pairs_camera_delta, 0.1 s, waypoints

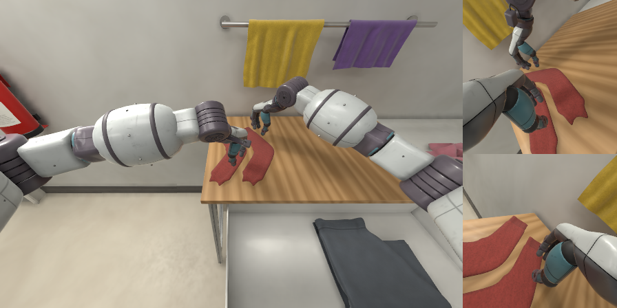R 135 -121 792, -1 71 70, -46 -62 63, 36, tips 21 30 153, 30 86 155, 6 86 155. L 21 12 642, 1 72 70, -42 64 -65, 36, tips 21 -30 153, 30 -86 155, 6 -86 155. Base. Head 0 42. Camera 672, 0 -74 -67

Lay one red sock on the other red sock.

R: position x=-9 y=-17 z=+20 rotation rx=-1.5 ry=-0.4 rz=-1.7 grip=+1 thumb thumb_x=+0 thumb_y=+0 thumb_z=+0 index index_x=+0 index_y=+0 index_z=+0 middle middle_x=+0 middle_y=+0 middle_z=+0 | L: position x=+0 y=+9 z=-9 rotation rx=-2.5 ry=+0.4 rz=+1.0 grip=+1 thumb thumb_x=+0 thumb_y=+0 thumb_z=+0 index index_x=+0 index_y=+0 index_z=+0 middle middle_x=+0 middle_y=+0 middle_z=+0 | base forward=+0 left=+0 turn_left=+0.0 | head pan=-0.3 tilt=+0.0
